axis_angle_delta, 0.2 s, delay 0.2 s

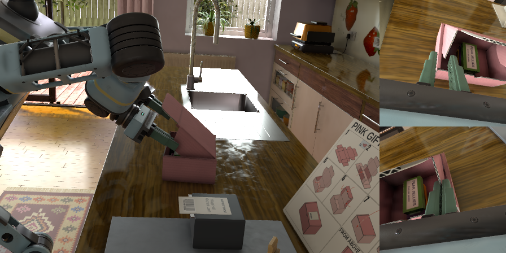R 500 -92 889, 85 -18 -50, -24 -97 -6, 2. L 503 91 912, 81 -24 -53, -24 -97 8, 20. Base. Camera 373 -1066 1270, 16 93 -32, 99 -15 7

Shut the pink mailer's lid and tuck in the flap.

right position: 0.0 0.0 0.0; rotation: -0.13 0.39 -0.91 0.2; gripper: 0.0
left position: 2.4 3.3 2.6; rotation: -0.24 0.46 -0.85 16.3
base: 0.0 0.0 0.0
